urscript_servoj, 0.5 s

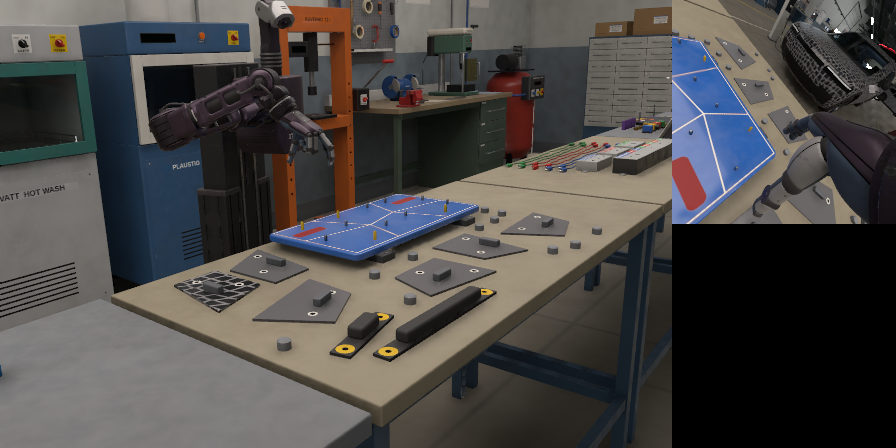R joints -53 77 76 117 90 -77 11, 370 -401 233, -3 7 -100, 99 10 -2, 81, tips 13 -11 103, 20 89 104, 5 90 105, -9 34 56, -18 33 50. Torso joints 677. Base. Camera 1027 -1678 468, -41 87 -26, 91 42 -3
servoj([-0.9305, 1.3515, 1.3302, 2.0362, 1.5782, -1.3493, 0.1906])
rq_move(0)
set_thumb([0.013, -0.011, 0.103])
set_index([0.020, 0.089, 0.104])
set_middle([0.005, 0.090, 0.105])
set_ring([-0.009, 0.034, 0.056])
set_little([-0.018, 0.033, 0.050])
set_torso([0.677])
set_base([0.000, 0.000, 0.0000])

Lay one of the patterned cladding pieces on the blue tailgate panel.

servoj([-0.6901, 1.4647, 0.8886, 1.8987, 1.7565, -1.1785, -0.0039])
set_thumb([0.013, -0.010, 0.103])
